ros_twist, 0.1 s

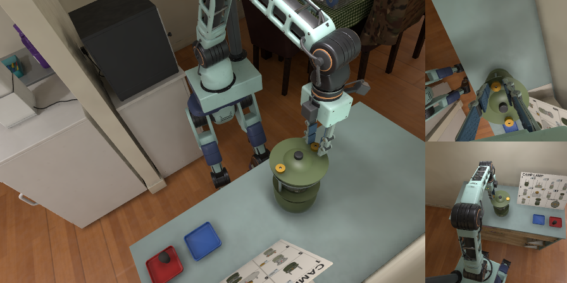R 533 113 1106, 1 -1 -100, 100 8 0, 37. Base. Camera 878 -192 1706, -63 7 -77, 34 92 -20

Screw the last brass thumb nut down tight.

twist: {linear: {x: 0.000, y: 0.000, z: 0.000}, angular: {x: 0.04, y: -0.03, z: 2.27}}
gripper: {position: 0.037}
cmd_vel: {linear: {x: 0.000, y: 0.000}, angular: {z: 0.00}}
